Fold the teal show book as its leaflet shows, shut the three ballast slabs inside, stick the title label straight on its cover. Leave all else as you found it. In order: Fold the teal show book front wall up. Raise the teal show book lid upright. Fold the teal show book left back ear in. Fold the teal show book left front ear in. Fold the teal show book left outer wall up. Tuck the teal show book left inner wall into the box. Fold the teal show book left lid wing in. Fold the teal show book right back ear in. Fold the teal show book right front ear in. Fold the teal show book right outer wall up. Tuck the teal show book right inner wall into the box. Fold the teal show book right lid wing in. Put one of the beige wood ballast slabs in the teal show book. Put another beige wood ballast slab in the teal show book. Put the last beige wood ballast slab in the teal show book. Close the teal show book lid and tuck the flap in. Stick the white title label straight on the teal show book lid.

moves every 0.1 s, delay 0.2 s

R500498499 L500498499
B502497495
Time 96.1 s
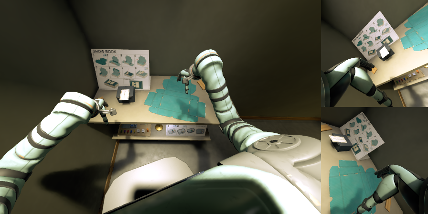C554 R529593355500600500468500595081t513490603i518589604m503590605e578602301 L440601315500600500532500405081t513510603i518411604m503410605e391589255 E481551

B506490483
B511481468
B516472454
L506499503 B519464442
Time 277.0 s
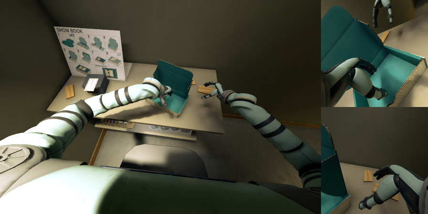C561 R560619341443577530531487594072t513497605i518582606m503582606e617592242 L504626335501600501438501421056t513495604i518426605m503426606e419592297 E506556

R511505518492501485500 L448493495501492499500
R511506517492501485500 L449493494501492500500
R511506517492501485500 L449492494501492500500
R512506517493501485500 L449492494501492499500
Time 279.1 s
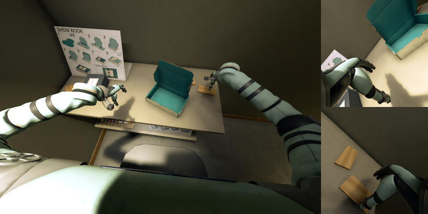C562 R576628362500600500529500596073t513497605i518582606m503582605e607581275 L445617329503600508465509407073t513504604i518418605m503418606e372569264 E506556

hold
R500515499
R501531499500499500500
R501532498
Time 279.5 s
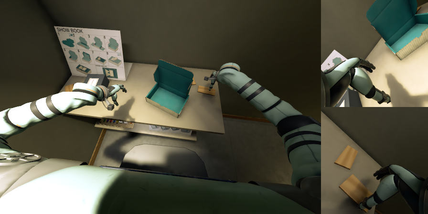C561 R576629362500600500529500596073t513497605i518582606m503582605e608581275 L445617329503600508465509407073t513504604i518418605m503418606e372570265 E506556

R500527499
R500520499e494505501
R500513499
R500505499 L500499499
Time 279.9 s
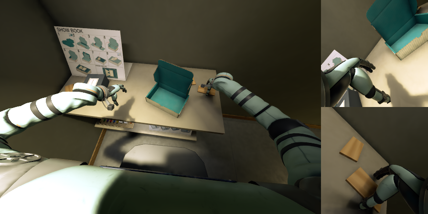C562 R576643362500600500528500596073t513497605i518582606m503582605e604587274 L445617329503600508465509407073t513504604i518418605m503418606e372570264 E506556

R500501498
Ri500501500
Rt500505501i500497501m500497501
Rt500511501i500493501m500495500
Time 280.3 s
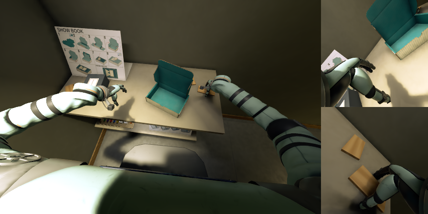C561 R576645362500600501528499596073t513497605i518582606m503583605e603587274 L445617330503600508465509407073t513504604i518418605m503418606e372570265 E506556

Rt501517501i499489501m501493500
hold
Rt501514500i500493500m500495500
Rt501512499i500494500m500496500
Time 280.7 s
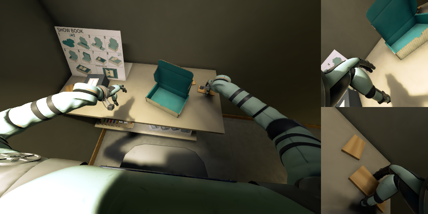C561 R576645362500600500528500596060t512504606i518576607m503578605e603587274 L445617330503600508465509407073t513504604i518418605m503418606e372570265 E506556

Ri500494500m500496500
Rt500510499i500493500m500496500
R501500499t500511499i500491499m500495500
R501499499t500512499
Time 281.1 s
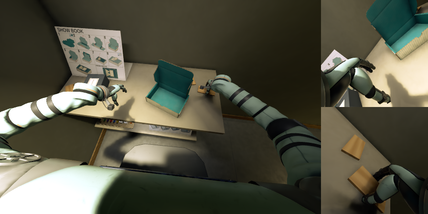C561 R576645363500600500528500596052t513509605i517573607m504574605e603587275 L445617330503600508465509407073t513504604i518418605m503418606e372570265 E506556

Rt500512498i500491499m500495499
Rt501514498i500491499m500495499
hold
Rt501516498i500489499m500493500
hold
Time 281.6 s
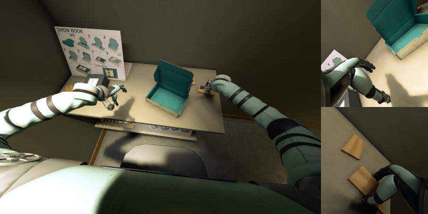C561 R576645362500600500528500596051t513509605i518572606m504572605e603587274 L445617329503600508465509407073t513504604i518418605m503418606e372570265 E506556

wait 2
R500485499
R500470499
R500459498
R498454495
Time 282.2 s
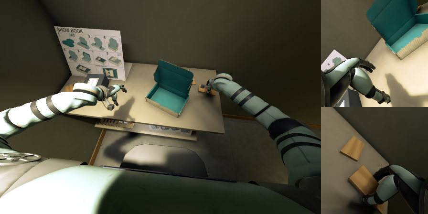C561 R576641362500600500528500596050t513509605i518571606m504572606e604586274 L445617329503600508465509407073t513504604i518418605m503418606e372570264 E506556

R490460484
R481472472e511493494
R476484463
R474492459
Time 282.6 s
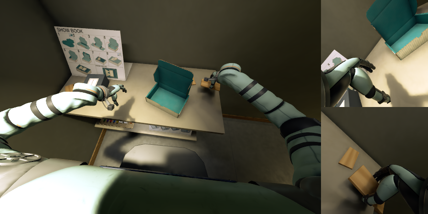C561 R573624357500600501528499596050t513509605i518571605m504571606e609581273 L445617329503600508465509407073t513504604i518418605m503418606e372570264 E506556

R473496458
R472496457
R472496457
R472497457
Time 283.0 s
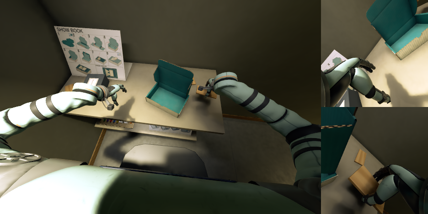C562 R562621340500600501528499596050t513509605i518571605m504571606e612583268 L445617329503600508465509407073t513504604i518418605m503418606e372570265 E506556

R472497457499499500500
R472497459
R467498466
R461500476e467523510
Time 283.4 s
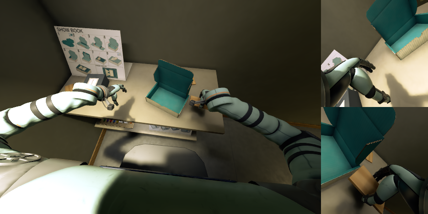C562 R550619321500600501527499596050t513509605i518571605m504571606e610589265 L445617329503600508465509407073t513504604i518418605m503418606e372570265 E506556

R456503494e459519518
R455505510e456513523
R456506519e458506525
R460506525e463498526
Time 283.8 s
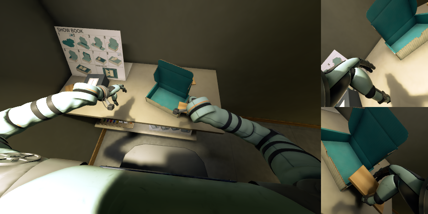C561 R532621315500600500527500596050t513509605i518571605m504571606e596598269 L445617330503600508465509407073t513504604i518418605m503418606e372570265 E506556

R467505533
R474504539
R479503542
R482503541
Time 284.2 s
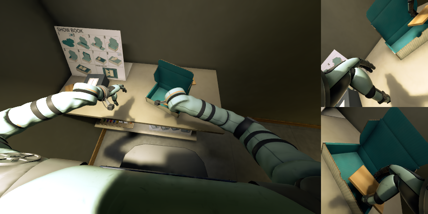C561 R516624328501600499527500596050t513509605i518571605m504571606e579598280 L445617329503600508465509407073t513504604i518418605m503418606e373570265 E506556

R489501525
R497498508i499489499m500493498
hold
R502498499501499501500
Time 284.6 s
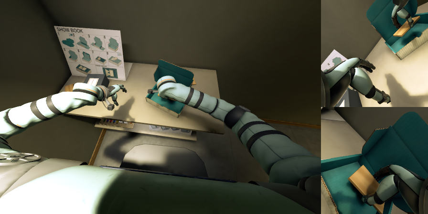C562 R509626341501600499527500596050t513509605i518571605m504571606e571592288 L445617329503600508465509407073t513504604i518418605m503418606e373570264 E506556

hold
hold
R501517500e501500500
R501534500e501503497
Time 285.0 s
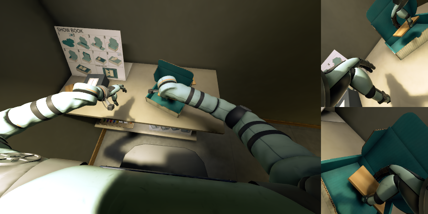C561 R509626342500600500526500596050t513508605i517571605m503571605e571591289 L445617329503600508465509407073t513504604i518418605m503418606e372570265 E506556

R501535500e499505496
R501529499e498505496
R501521498e498504497
R501513498t500513499i500493500m500495499
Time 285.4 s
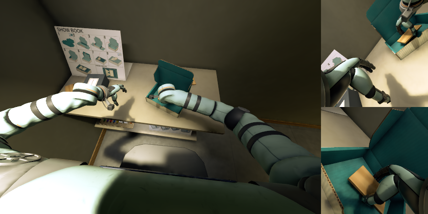C562 R509639342500600500526500596050t513508605i517571605m503571605e571593288 L445617329503600508465509407073t513504604i518418605m503418606e372570265 E506556

R501505499t500504500i500498500m500498500
R501500499t500499500i500501500m500501500
Rt500499500i500501500m500501500
Rt500498500i500502500m500502500
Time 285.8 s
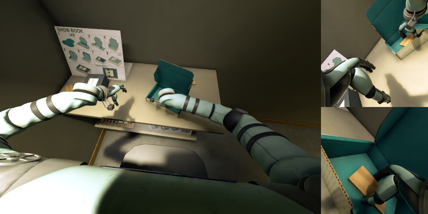C561 R509644342500600500526500596051t513507605i517571605m503571605e570594287 L445617329503600508465509407073t513504604i518418605m503418606e372570265 E506556

Rt500498500i500502500m500502500
Rt500494500i500506500m500506500
Rt500493500i500506500m500506500
hold
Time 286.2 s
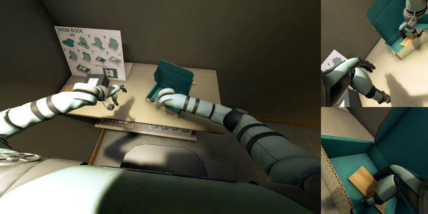C561 R509644342500600500526500596056t513505605i517574605m503574605e571594287 L445617329503600508465509407073t513504604i518418605m503418606e372570265 E506556

hold
hold
hold
R501480499
R501461498t500498500i500503500m500503501
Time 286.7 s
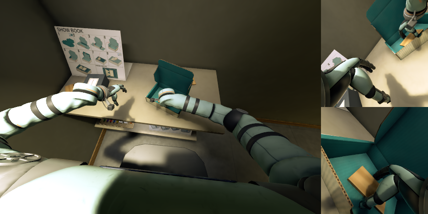C561 R509644342500600500526500596068t513498605i517579605m503579605e571594287 L445617329503600508465509407073t513504604i518418605m503418606e372570265 E506556

R505457490500499500500e508494503
R509461481501497500500e515497499
R515472468501494500500m500501500e523504490
R522483457501492499500e530508482
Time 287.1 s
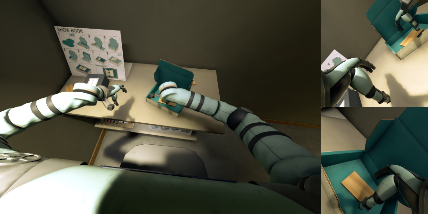C561 R510629339500600501525499597073t513497605i517582605m503581606e573592287 L445617329503600508465509407073t513504604i518418605m503418606e373570264 E506556

R528488455501491499500e536506478
R533490460501491499500e541499477
R541492474501491499500e550486478
R549493488501491500500
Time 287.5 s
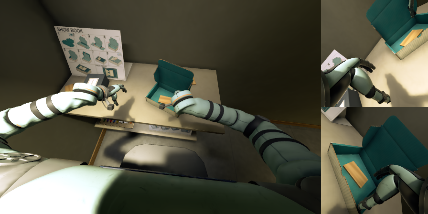C562 R520622322500600504513496599073t513496605i517582605m503582606e586594280 L445617329503600508465509407073t513504604i518418605m503418606e372570265 E506556

R553494495501491500500
R554494498501491499500
R554494499501492500500
R553493498501492500500
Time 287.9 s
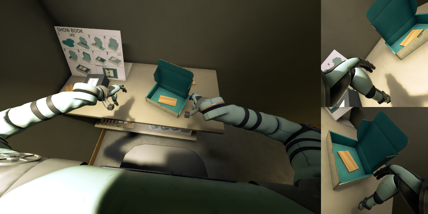C561 R542619318500600506499494600073t513496605i517582605m503582606e610585269 L445617329503600508465509407073t513504604i518418605m503418606e372570265 E506556

R553493498501492500500
R549494499501492500500e525450465
R529496499501495500500
R509498499
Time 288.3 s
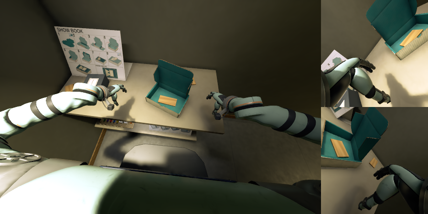C561 R565617318499600508486492599073t513496605i517582605m503582606e628565252 L445617330503600508465509407073t513504604i518418605m503418606e372570265 E506556

hold
hold
hold
hold
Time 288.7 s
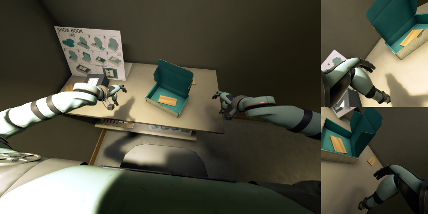C561 R570617318499600509483491598073t513496605i517582605m503582606e632557246 L445617330503600508465509407073t513504604i518418605m503418606e372570265 E506556

B501497505
B505489517
R501499500 B510478534
B514469549
B517463559
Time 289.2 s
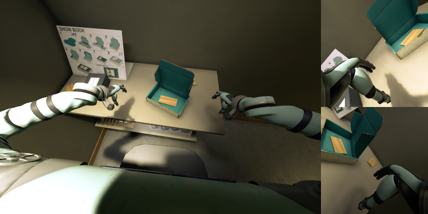C561 R570616318499600509483491598073t513496605i517582605m503582606e633557247 L445617330503600508465509407073t513504604i518418605m503418606e374570266 E506556

B519461562
B518462559
B515468551
B510477538
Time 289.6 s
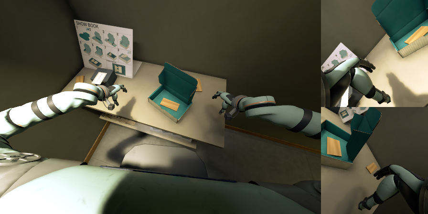C561 R570617318498600509484491598073t513496605i517582605m503582606e631557247 L445617330503600508465509407073t513504604i518418605m503418606e372570266 E506556

B505487520
hold
hold
hold
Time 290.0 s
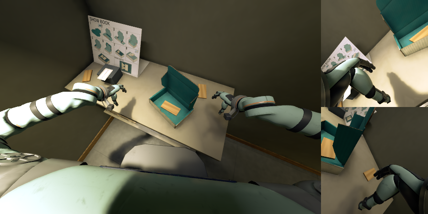C562 R569617317498600508483492598073t513496605i517582605m503582606e630557246 L444617329503600508465508407073t513504604i518418605m503418606e370569264 E506556

hold
hold
hold
hold
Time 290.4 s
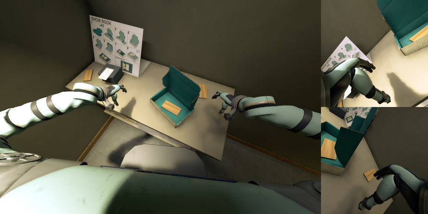C561 R570616318499600509484491598073t513496605i517582605m503582606e632557247 L445617330503600508465509407073t513504604i518418605m503418606e373570265 E506556

hold
hold
R500499500500499500500
R500501508499492500500
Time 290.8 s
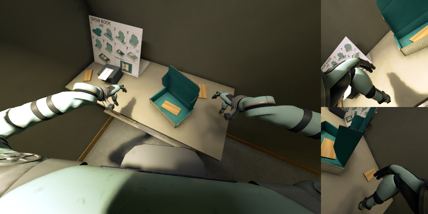C561 R570617318499600508483491598073t513496605i517582605m503582606e631557246 L445617330503600508465509407073t513504604i518418605m503418606e372570265 E506556

R500504515499485499500
R499504518500483499500
R499504519500483499500
R500503519499482499500
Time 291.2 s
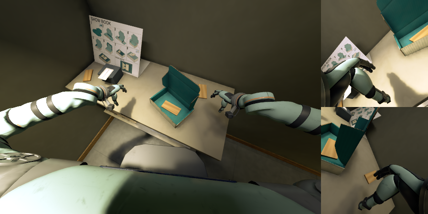C561 R570618321499600507472493596073t513496605i517582605m503582606e631556249 L445617330503600508465509407073t513504604i518418605m503418606e372570265 E506556

R500503518499482499500
R499503518499482499500
R500504518499482499500
R500504519500482499500
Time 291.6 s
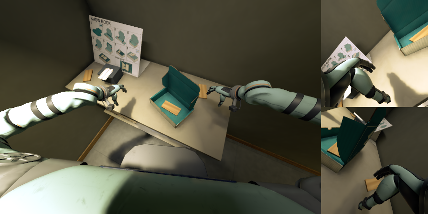C561 R569620330498600505447495585073t513496605i517582605m503582606e629554256 L445617329503600508465509407073t513504604i518418605m503418606e372570265 E506556

R500503519500483499500
R499503518500483499500
R499504518500482499500
R499504518499482499500
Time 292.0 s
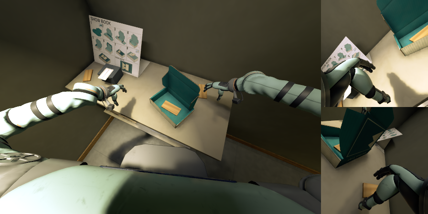C561 R569623339498600503426497567073t513496605i517582605m503582606e625556265 L445617329503600508465509407073t513504604i518418605m503418606e372570265 E506556

R499504518499482499500
R499504518499482499500
R499504518500483499500
R499504518500483499500
